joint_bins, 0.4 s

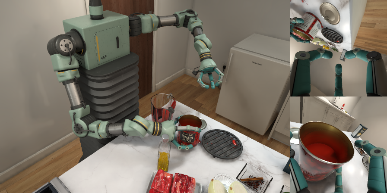R joints 25 10 -27 93 -141 46 -132, 615 21 76, 65 72 -25, 74 -67 1, 130, tips 0 -110 127, 47 27 147, -47 28 146. L joints 94 72 -108 116 -119 33 160, 548 286 165, 63 -44 -64, -16 74 -66, 35, tips 0 26 132, 22 -12 133, -22 -13 133. Torso joints 468. Camera 946 -629 764, -56 60 -57, 72 69 0

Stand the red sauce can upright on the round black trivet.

128 128 127 126 130 126 127 233 128 128 128 128 128 128 128 128 128 128 128 128 128 128 128 128 63 128 128 128 128 128 128 128 128 128 128
